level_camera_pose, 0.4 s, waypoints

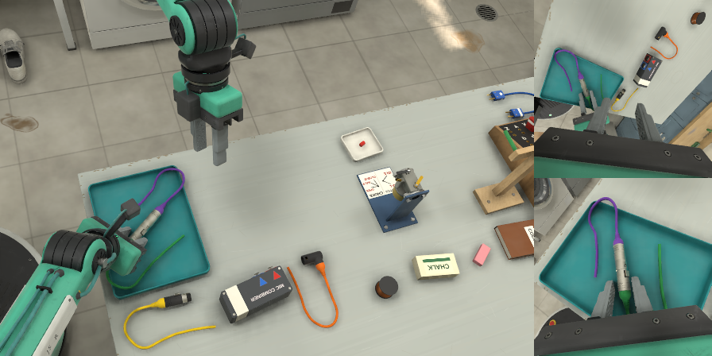R -106 968 392, 30 81 50, 85 1 -53, 27. L 21 733 455, 11 92 -38, 63 -36 -69, 40. Camera 988, 13 86 49, 99 -15 0
R474742348530581550585501447027 L505683364511592462563464431040

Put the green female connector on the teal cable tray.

R474742348530581550585500447040
